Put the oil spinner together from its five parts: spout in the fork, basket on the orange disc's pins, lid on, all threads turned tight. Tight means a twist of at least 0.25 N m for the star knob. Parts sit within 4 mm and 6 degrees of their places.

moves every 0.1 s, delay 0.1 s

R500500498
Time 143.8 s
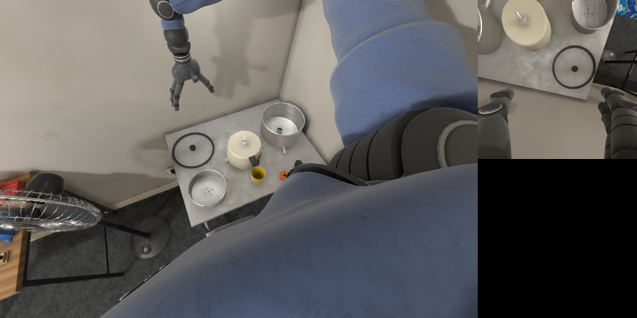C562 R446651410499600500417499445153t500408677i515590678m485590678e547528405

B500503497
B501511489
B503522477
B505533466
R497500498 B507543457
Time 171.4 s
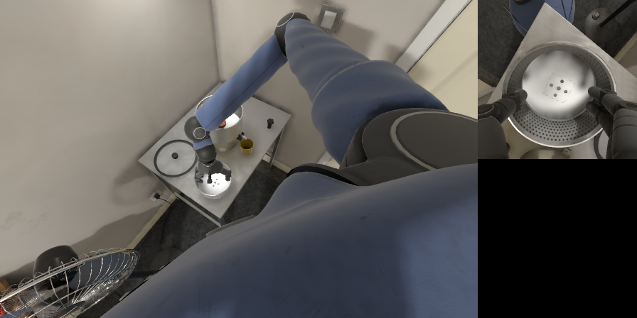C562 R466718340500600500400500501111t500433676i515566678m485566678e539583403

hold
Rt500493500i500507500m500507500
Rt500488500i500513500m500513500
Rt500489500i500511500
Rt500493500
Rt500493499i500505499
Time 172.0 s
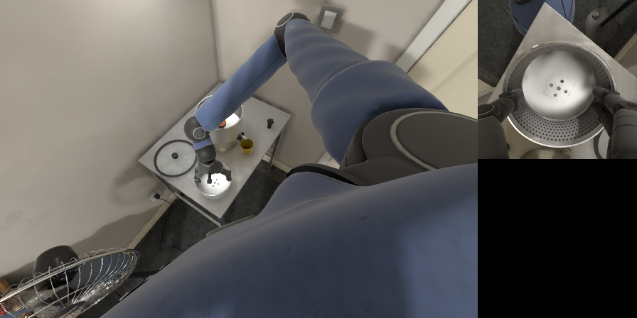C562 R466718340500600500400500501128t500425677i515575679m485575679e539583403

R500501499t500492499i500505499m500504500
Rt500492498i500506498m500505499
Rt500491498i500507498m500506499
Rt500490497i500508498m500506498
Rt500489497m500507498
R500497499t500488496i500509497
R500488500t500487496i500510497m500508497
R500474502t500487496i500510497m500508497
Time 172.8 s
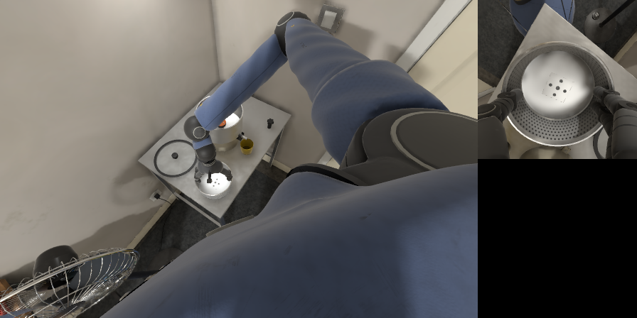C562 R466716340500600500400500501129t500424678i515575679m485575679e540582403

R500459505t500486496m500509497e509468507
R501448508500501500500t500485495i500512496m500510497e512460507
R500441512t500484495m500511497e516454507
R500438514t500483495i500513496e517452505
R500437515500501499500t500483494i500514495m500512496e518450504
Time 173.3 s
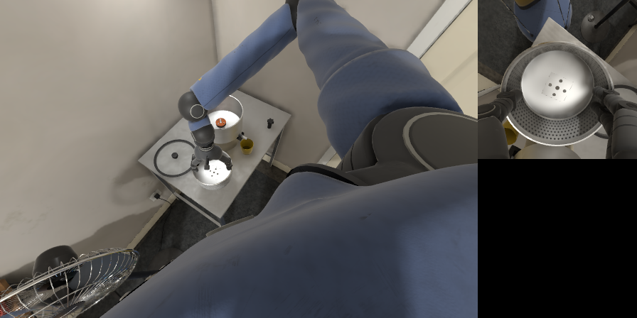C562 R467691345499600500400499502129t500423678i515575679m485575679e544566406

R501437515t500482494i500515495m500513496
R500437516500502499500i500516495m500514496
R501444521e527459498
R502456530500502500500t500481493i500517494m500515495e529466495
R503471541500503500500i500518494m500516495e532477494
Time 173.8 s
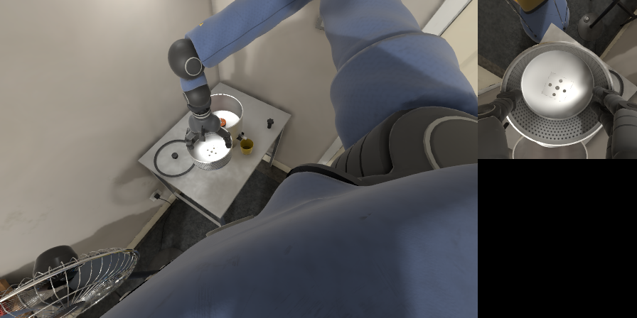C562 R468658358499600500400499505129t500423678i515575679m485575679e558539406

R505485552500504499500e534489495
R506494560500505499500t500480493i500519494m500517494e531496495
R506499563500505500500i500519494e527498495
R505501562501505500500t500479493i500520494m500517494e519489496
R505500562501504500500t500478492i500520493m500518494e510483496
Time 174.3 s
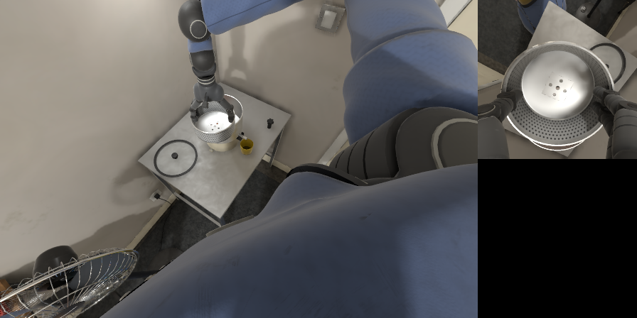C562 R470654387500600499401500513129t500424678i515576679m485576679e570536403

R505504557501504500500i500520493e506491497
R505513548501504500500i500521493
R504525533i500521492m500519493
R502537518502501500500t500477491
R500541506t500476491i500521492m500519493
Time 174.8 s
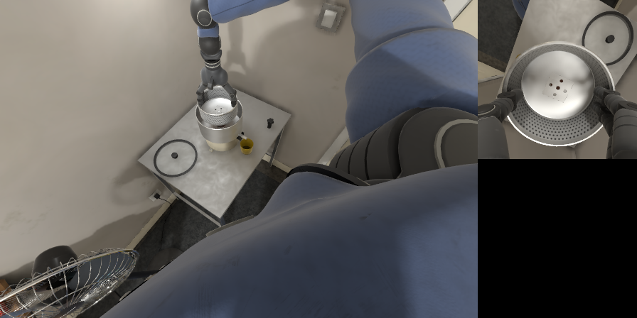C562 R472661413500600498402500518129t500425678i515577679m485577679e572534403

R499535500t500475491i500521492
R500522498i500521492m500519493
R500509497
Rt500474491i500522492
Ri500522491m500520493
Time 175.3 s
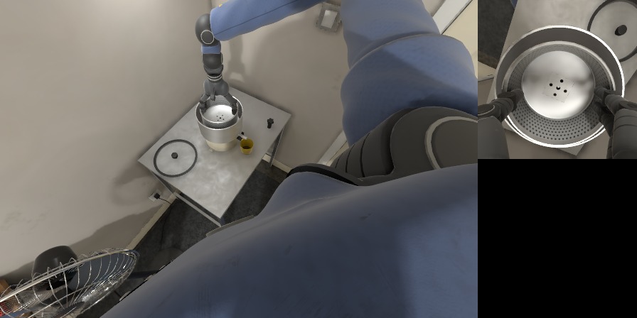C562 R472674414500600500402500519129t500426677i515577679m485577678e570543404

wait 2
Ri500523491
Rt500473490
Rm500520492
hold
Rt500472490i500524491
R499500499500502500500m500521492
R499501499500505500500
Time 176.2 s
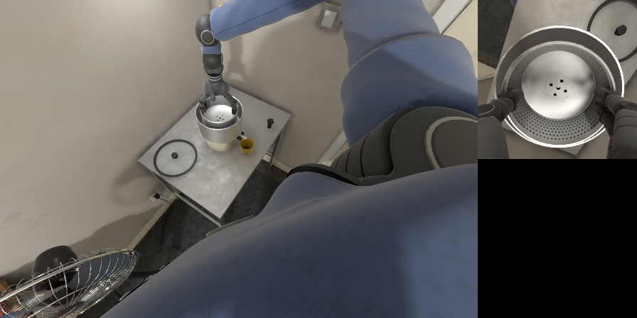C562 R472674414500600500402500520129t500426677i515577678m485577678e570543404

R499504498500505500500i500524491
R499509498
R500511498t500471490
R500510499m500522492
R499508499i500525490
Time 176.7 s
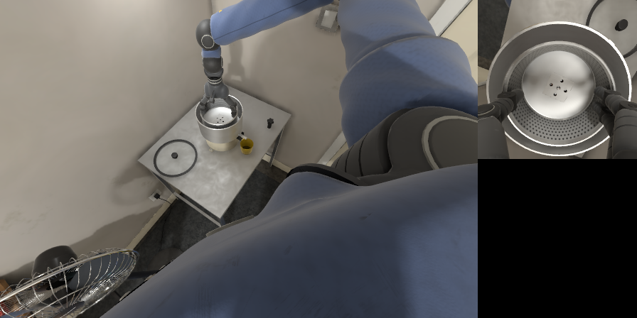C562 R472678414500600500403500524129t500426677i515577678m485577678e569546404

R499507498t500471489
R500504498
hold
R500500499t500470489m500522492
hold
Ri500525490
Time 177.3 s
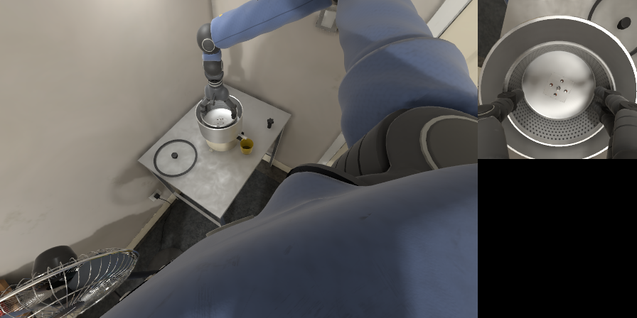C562 R472681414500600500403500524129t500427677i515578678m485578678e568548404

hold
Ri500526490
hold
Rt500469489
Rt500495498i500499498m500498498
R500499498t500500499i500491499m500490499
Rt500501500i500489500m500489500
R500498499t500502500i500494500m500493500
Rt500502500i500495500m500495500
Rt500502500m500498500
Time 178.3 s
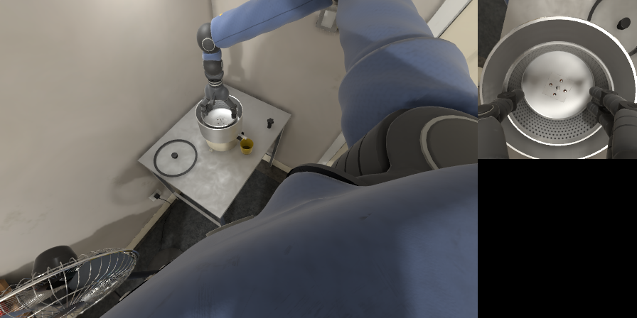C562 R472680414500600500403500524118t500428677i515568678m485567678e569548404

Rt500503500i500498500
Rt500504500
Rt500504501i500496501m500496501
Rt500502501i500498501m500497501
Rt500496501i500504501m500504501
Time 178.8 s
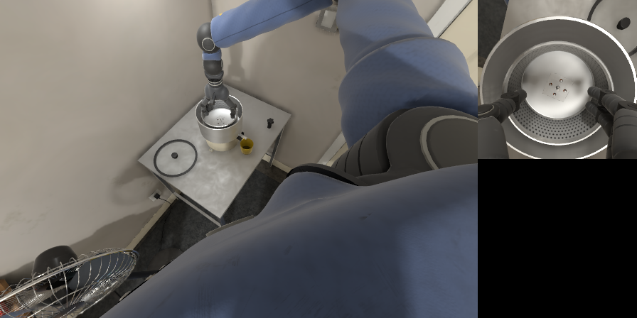C562 R472680414500600500403500524110t500432677i515564678m485564678e569547404

Rt500490500i500512500m500512500
Rt500489499i500514499m500514499
Rt500492499i500510499
hold
Rt500495499
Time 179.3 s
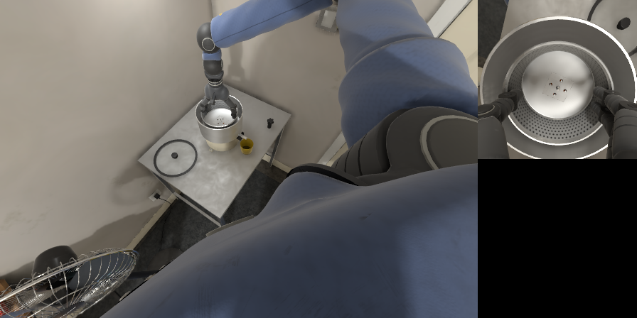C562 R472680414500600500403500524129t500424677i515575679m485575678e569548404

Ri500504499m500505499
Rt500493498i500505499m500506499
Ri500506499
Rt500492498i500507499m500507499
Rt500491497m500508498
Rt500490497i500508498m500508498
Rm500509498
Rt500489497i500508497
R500500498500498500500t500488497i500509497m500510497
R500500498500495500500t500487497
R499500498500495500500t500486496i500510497m500510496
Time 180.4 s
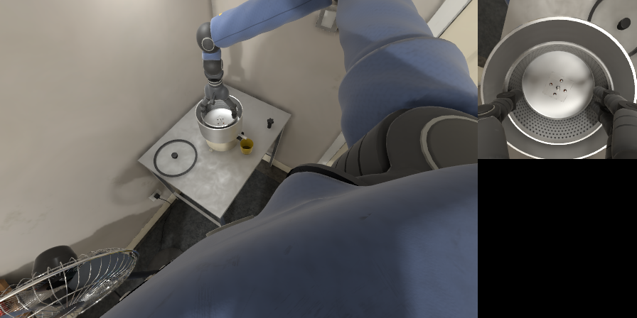C562 R472680414500600500402500522130t500424677i515576679m485576679e568547404

R499500499500496500500t500485495m500511496
R500500499t500484495i500511496m500512496
Ri500512496
Rm500513496
Rt500483495i500513496m500514496
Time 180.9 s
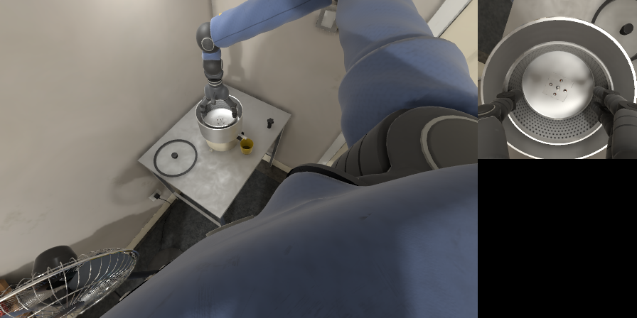C562 R472680414500600499401500517129t500424677i515575679m485575679e568547404

Ri500514496
Ri500514495m500515495
Rt500503499i500497499m500497499
Rt500508499i500491499m500491499
Rt500505500i500501500m500500499
R500498498t500509501i500493501m500495501
Rt500518501i500486502m500487502
R499499499t500500499i500496500m500495500
Rt500496499i500499499m500498499
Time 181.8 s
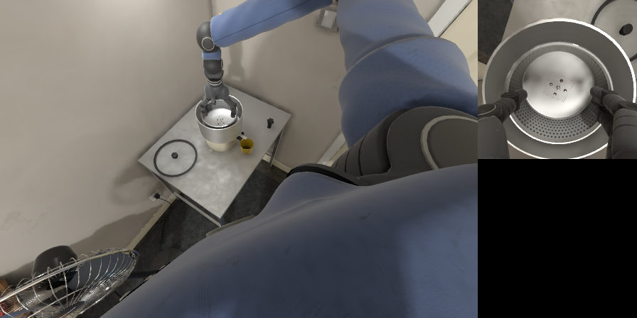C562 R472680414500600499401500517109t500436678i515567679m485568679e569547404

Rt500495499i500499499m500500499
Rt500510500i500490500m500491500
R500495498t500505500i500494500m500493500
R500486498t500511500i500489500m500489500
R502475499501499500500i500489499m500489499
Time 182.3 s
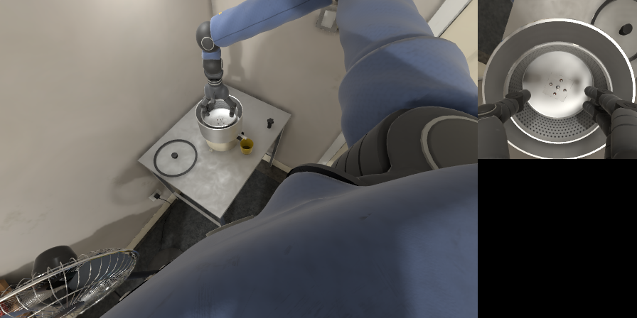C562 R472678414500600499401500517096t500440677i515558679m485558678e569546404

R505466500500497500500i500489500m500489500e511481497
R513468502500491500500t500505500i500488500m500488500
R526479506500483500500t500506499i500488500m500488500
R540491509499475500500t500511500i500489500m500489500
R552496512499469500500t500512500i500495500m500495500e545493486
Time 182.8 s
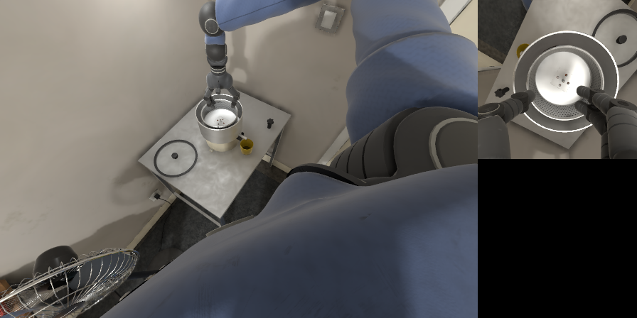C562 R481665416500600500400500498068t500450677i515540678m485541678e583539401

R559499513500465499500t500504500e549492483
R559499513500464499500t500507499i500492499m500492499e549495481
R556502512500465499500t500501500i500499500m500499500e545501481
R554508512500464499500t500509499i500494499m500494499e539503482
R549516511500464499500t500502500i500502500m500502500e533506484
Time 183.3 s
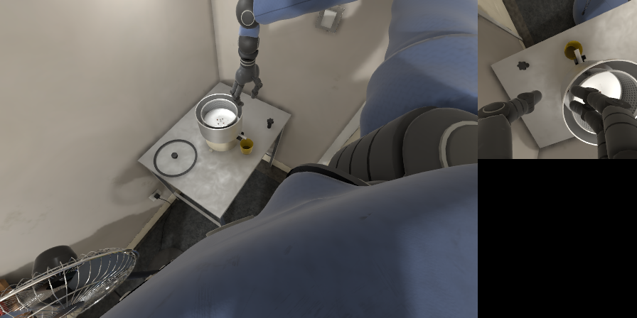C562 R511665424499600500422499438051t500461676i515534678m485534678e607537391

R543530509500463500500e523511488
R537542508500463500500e514513493
R532551507501463500500e509516496
R530553506501463500500e503518499
R529552505501465500500e501517500
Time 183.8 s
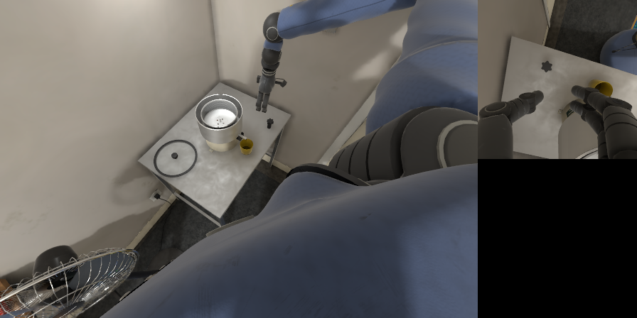C562 R530683430500600499473499404050t500463676i515535678m485535678e614543387

R524545504501469500500e499516501
R518534502501476500500
R511521501501485501500e505517497
R505509500501493501500e507515496
Re505511497
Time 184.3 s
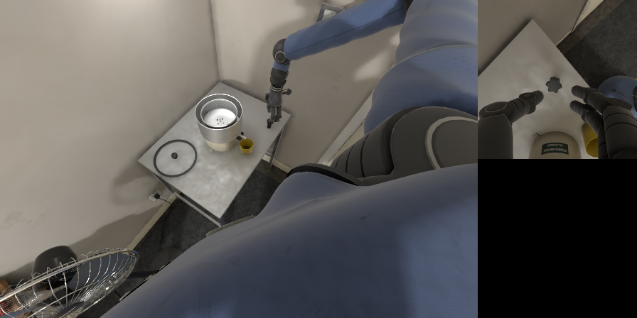C562 R542704432500600499523499403050t500463676i515535678m485535678e614550387

R499500499e503507498
Re503508498
hold
R500499499500501500500
hold
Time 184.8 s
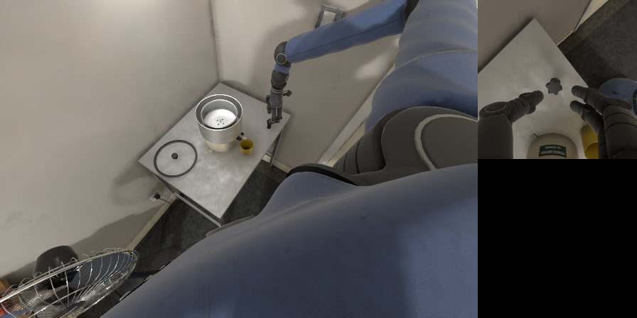C562 R542706433500600500525500403050t500463676i515535678m485535678e616555386

hold
R500505501500488500500e501511499
R501513503500476500500e499514500
R502522502500475500500
R500525502501480500500e490514505
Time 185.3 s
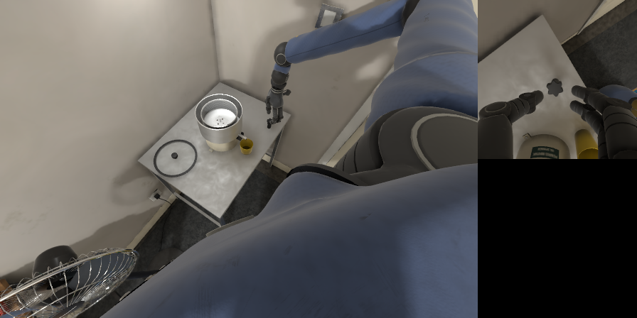C562 R542707433500600499540500409050t500463676i515535678m485535678e616557386

R500524500501489500500e494518502
R500518499500496500500e496514501
R500509499
hold
hold
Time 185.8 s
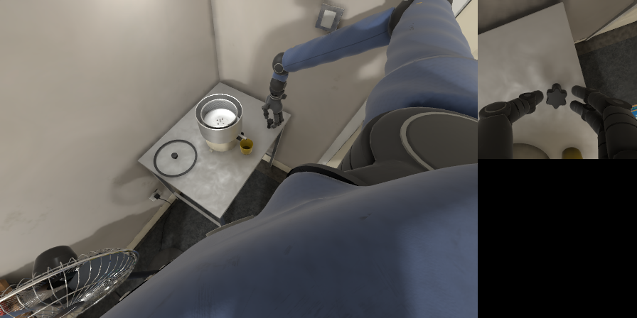C562 R542718434500600499557499418050t500463676i515535678m485535678e613563387

R500500499
hold
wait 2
Rt500508500i500492500m500492500
Rt500511500i500489500m500489500
Rt500511500i500488500m500489500
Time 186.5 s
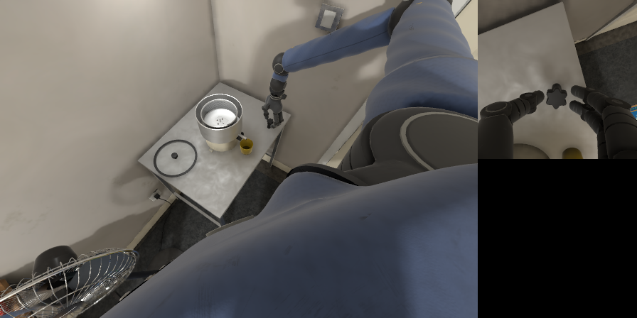C562 R542718434500600500557500418043t500467676i515532678m485532678e613563387

Rt500502500i500498500m500498500
Rt500509497i500494498m500494498
Rt500518493i500488496m500488496
Rt500523491i500483494m500484494
Rt500521492
